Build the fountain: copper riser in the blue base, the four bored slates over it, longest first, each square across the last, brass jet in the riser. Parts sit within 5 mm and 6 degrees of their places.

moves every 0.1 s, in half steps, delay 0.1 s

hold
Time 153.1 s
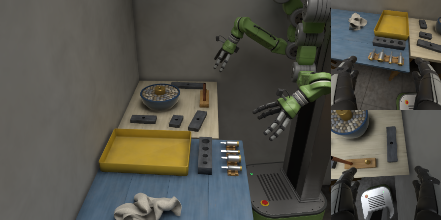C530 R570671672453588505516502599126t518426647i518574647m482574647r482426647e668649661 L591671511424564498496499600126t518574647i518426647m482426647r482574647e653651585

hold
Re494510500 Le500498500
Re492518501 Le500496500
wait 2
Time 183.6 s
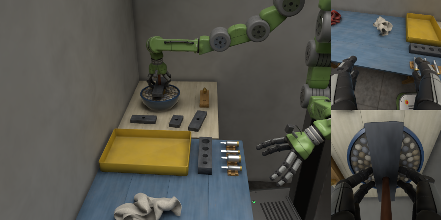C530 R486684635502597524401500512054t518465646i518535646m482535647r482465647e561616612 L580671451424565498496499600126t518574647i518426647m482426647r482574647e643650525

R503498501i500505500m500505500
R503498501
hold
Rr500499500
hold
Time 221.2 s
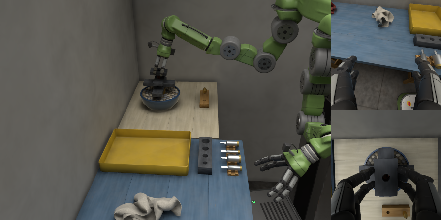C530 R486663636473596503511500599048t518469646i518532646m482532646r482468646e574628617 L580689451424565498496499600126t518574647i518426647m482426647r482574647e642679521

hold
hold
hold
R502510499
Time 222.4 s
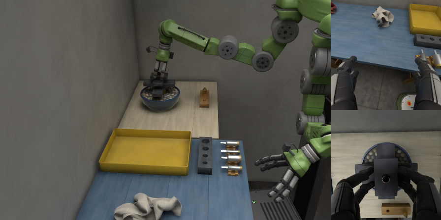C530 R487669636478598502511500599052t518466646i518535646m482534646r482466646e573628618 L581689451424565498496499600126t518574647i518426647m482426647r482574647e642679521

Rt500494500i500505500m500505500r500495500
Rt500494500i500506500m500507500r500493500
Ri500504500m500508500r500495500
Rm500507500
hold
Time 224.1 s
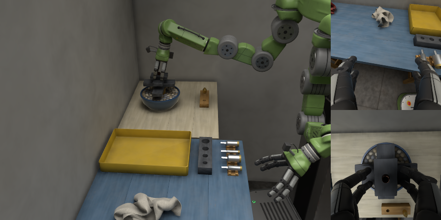C530 R487668636479598502511500599064t518460646i518540646m482541647r482459646e572628618 L580688451424565498496499600126t518574647i518426647m482426647r482574647e642679521

R502466499e498472501 L504468499e499476498
R504472499r500500501e500476500 L504474499e500476500
R502476499e500476500 L502476499e500476500
R502476499e500476500 L502476499e500476500
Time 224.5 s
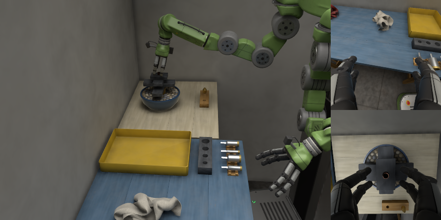C530 R487661636478598502511500599064t518460646i518540646m482540647r482459646e572623618 L581681451424565498496499600126t518574647i518426647m482426647r482574647e642674520

R502482499e500480500 L502484499e501478504
Re500490500 Le502484506
hold
hold
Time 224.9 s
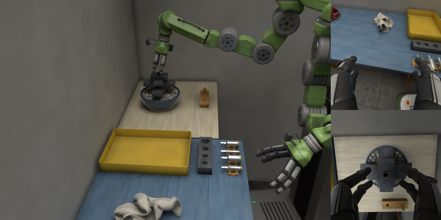C530 R486659636479598502511500599064t518460646i518540646m482540647r482459647e572619618 L581679451424565498496499600126t518574647i518426647m482426647r482574647e642669521

hold
R518488504502498499500t500501500i500499500m500499500r500501500
R539482510506496498500t500507500i500493500m500493500r500507500
R562488515512490498500t500512500i500488500m500488500r500512500
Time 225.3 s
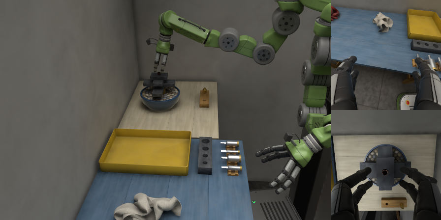C530 R489658637479598503510499599063t518460646i518540646m482540647r482460647e573619618 L580679451424565498496499600126t518574647i518426647m482426647r482574647e642669521

R580502520520484498500t500511500i500489500m500488500r500512500
R583512521525480494500t500507499i500490498m500490498r500510498
R576516519528480491500t500501500i500499500m500498500r500502500
R571520517530478488500t500504499i500494499m500494498r500507498e547556482 Le500498500
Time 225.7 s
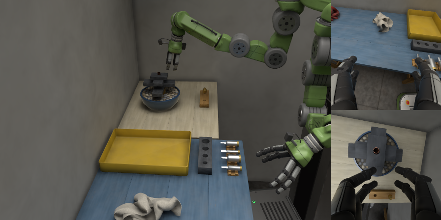C530 R505658641480597516498484599038t518473646i518527646m482527646r482473646e586626615 L581678451424565498496499600126t518574647i518426647m482426647r482574647e642669521

R573526518527476487500t500512497i500484496m500484495r500517495e546560485 Le500496500
R576530521522476482500t500502500i500497500m500496500r500504500e547546489 Le500496500
R576530521518478477500t500496502i500505502m500505502r500494502
R575532522510478473500m500510503
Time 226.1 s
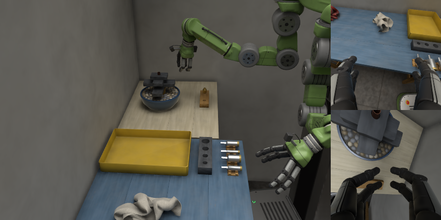C530 R520664646485594530479467592025t518478645i518519645m482519644r482482645e597637612 L580678451424565498496499600126t518574647i518426647m482426647r482574647e642669521

R573534522503478470500t500496501
R566536520496478468500i500502500
R561536518492480469500
R556536517488482470500
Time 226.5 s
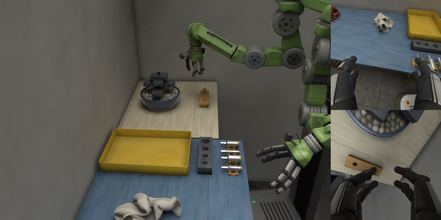C530 R535672650500595530457473586038t518472647i518527647m482527646r482473647e604640612 L581678451424565498496499600126t518574647i518426647m482426647r482574647e642669521

R552538517486482469500
R552546517486484471500
R552554517487484473500
R540556512490488482500
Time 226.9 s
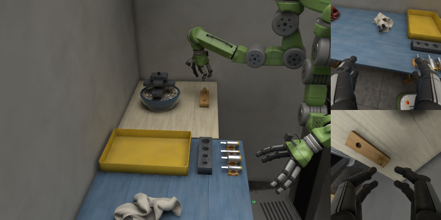C530 R547682654518596521442493581039t518472647i518527647m482527646r482473647e606639613 L581678451424565498496499600126t518574647i518426647m482426647r482574647e642669521

R526550508495494491500
R514532504
R506514500
hold
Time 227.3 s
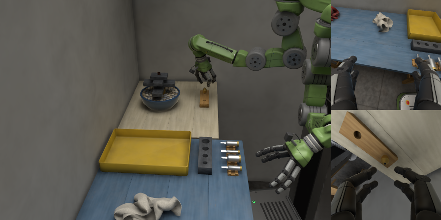C530 R552691655524595519439500579039t518472647i518527647m482527646r482473647e607643614 L581678451424565498496499600126t518574647i518426647m482426647r482574647e642669521

R502500499
hold
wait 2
R501510497
R501524497499500498500t500503500i500497500m500498500r500503500
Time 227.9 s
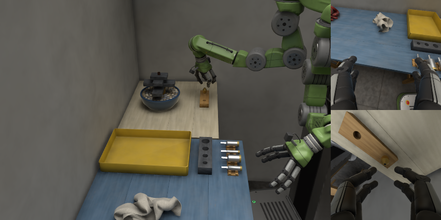C530 R552691655523595519439500579039t518472647i518527647m482527646r482473647e607644614 L581678451424565498496499600126t518574647i518426647m482426647r482574647e642669521

R501536497t500503499i500496499m500497499r500504499
R501542497t500507498i500491498m500491498r500509498
R502536499t500501500i500499500m500500501r500501500
R502524499t500503499i500496499m500496499r500504499
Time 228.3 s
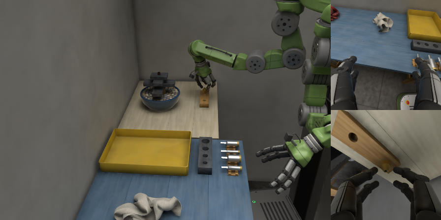C530 R552698655525595518439501579031t518476646i518523646m482524645r482477646e607647614 L581678451424565498496499600126t518574647i518426647m482426647r482574647e642669521

Rt500498501i500503501m500502501r500497501
hold
Rm500502501
Rt500502501i500498501m500499501r500502501
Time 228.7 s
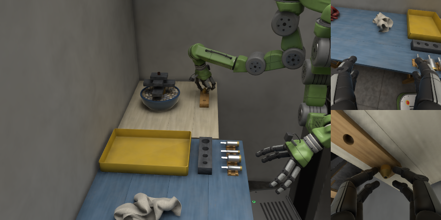C530 R552701655524595518439500579031t518476646i518523646m482523646r482476646e608649614 L581678451424565498496499600126t518574647i518426647m482426647r482574647e642669521

Rt500508500i500492500m500496500r500508500
Rt500505500i500495500m500495500r500505500
Rt500506500i500495500m500495500r500506500
Rt500501500i500499500m500495500r500505500
Rm500495500r500504500
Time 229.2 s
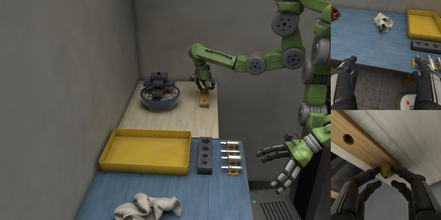C530 R552701655524595518439500579022t518481647i518519647m482519647r482482647e608649614 L581678451424565498496499600126t518574647i518426647m482426647r482574647e642669521

R503500501t500504498i500494498m500496498r500504498
Rt500508497i500489496m500493497r500507497
Rt500510496i500485494m500490495r500511495
Ri500486495m500492497
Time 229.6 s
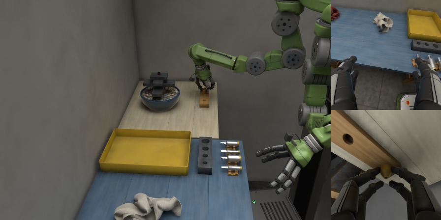C530 R552702655524595518439500579020t518483646i518518647m482513645r482488645e608649614 L581678451424565498496499600126t518574647i518426647m482426647r482574647e642669521

Rt500510497i500486495m500494498
Rm500497499
hold
R502496499
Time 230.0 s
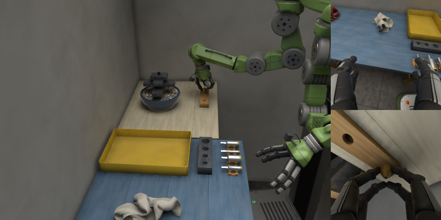C530 R552702655524595518439500579018t518483647i518518646m482507643r482494643e608649614 L581678451424565498496499600126t518574647i518426647m482426647r482574647e642669521

R502484499
R502470499e498492501 Le500498500
R499458498
R495450497501498502500
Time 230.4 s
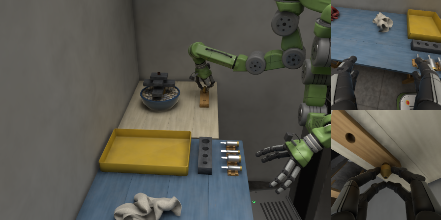C530 R552699655524595519439500579018t518483647i518518646m482507643r482494643e608648614 L580678451424565498496499600126t518574647i518426647m482426647r482574647e642669521

R477436493502494506500
R456424487505488509500
R447424486509480514500
R446434484510472518500
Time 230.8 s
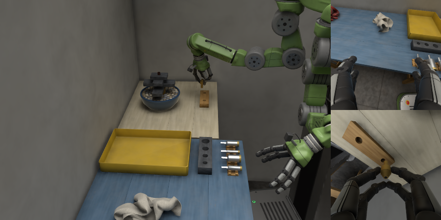C530 R546685654519596522435496576018t518483647i518518646m482507643r482494643e605642614 L581678451424565498496499600126t518574647i518426647m482426647r482574647e642669521

R444438483512470517500
R439438482512470517500
R433434482508468516500
R429434481502466514500
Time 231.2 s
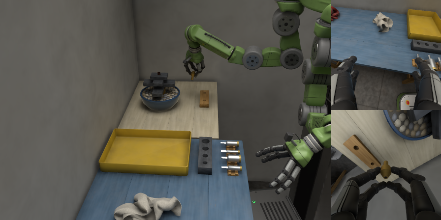C530 R533672650502595532422481559018t518483647i518518646m482507643r482494643e601641612 L581678451424565498496499600126t518574647i518426647m482426647r482574647e642669521

R425434483499466511500
R420436482494466508500
R418438481492466507500
R416442481492466509500
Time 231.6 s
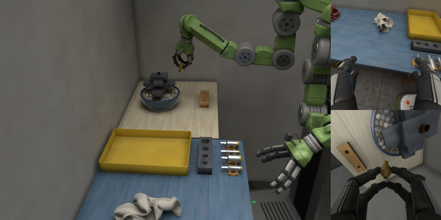C530 R516658646487594530411475538018t518483647i518518646m482507643r482494643e591635613 L581678451424565498496499600126t518574647i518426647m482426647r482574647e642669521

R413452478495468510500
R415464478497474509500
R434492484501482508500
R457518491
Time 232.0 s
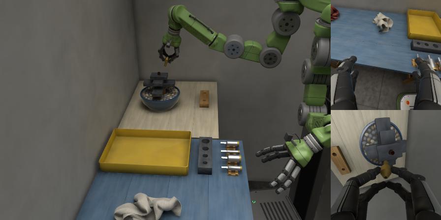C530 R494647641475594521406471517018t518483647i518518646m482507643r482494643e575625615 L580678451424565498496499600126t518574647i518426647m482426647r482574647e642668521

R481522494501496504500
R497510497
hold
R504500501
